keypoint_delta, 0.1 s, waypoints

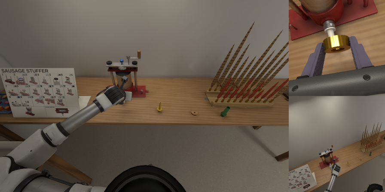R -120 491 499, 1 70 72, 100 6 -8, 43. Base. Camera 617, 0 70 71, 100 0 0

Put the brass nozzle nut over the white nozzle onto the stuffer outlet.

R478549502508503495489496504 B500500500
